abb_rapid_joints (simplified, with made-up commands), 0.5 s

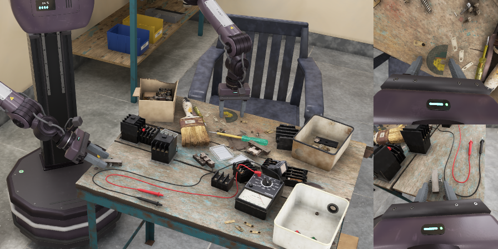R joints 59 30 -99 75 -9 9 -120, 564 40 19, 32 77 -55, 92 -39 0, 40. L joints 63 70 -87 62 -66 3 -115, 434 567 12, 0 0 -100, -29 -96 0, 68. Torso joints 685. Camera 1922 -282 1086, -76 34 -55, 38 92 5
T_ROB_R: MoveAbsJ [59.3,29.9,-98.9,75.3,-9.0,8.9,-120.0], v10, fine, tool0;
T_ROB_R: g_MoveTo 39.9;
T_ROB_L: MoveAbsJ [63.0,70.5,-87.0,61.9,-65.5,2.7,-115.2], v10, fine, tool0;
T_ROB_L: g_MoveTo 68.0;
Set_torso [684.8];

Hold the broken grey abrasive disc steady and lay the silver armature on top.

T_ROB_R: MoveAbsJ [59.5,30.0,-98.9,75.4,-9.2,9.0,-119.9], v10, fine, tool0;
T_ROB_R: g_MoveTo 26.1;
T_ROB_L: MoveAbsJ [63.0,70.6,-87.0,62.2,-65.6,2.7,-115.1], v10, fine, tool0;
T_ROB_L: g_MoveTo 61.6;
